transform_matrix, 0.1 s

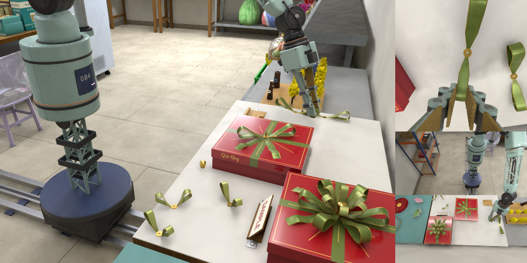R 1107 93 82, 39 -17 -90, 43 90 1, 19. Base. Camera 1130 -1101 600, -33 81 -48, 93 38 -1
matrix: -0.815 0.426 0.393 1.107 0.390 0.905 -0.173 0.093 -0.429 0.012 -0.903 0.082; gripper: 0.019
base: 0.000 0.000 0.000

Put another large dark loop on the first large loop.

matrix: -0.745 0.568 0.350 1.094 0.516 0.823 -0.238 0.052 -0.423 0.003 -0.906 0.115; gripper: 0.018
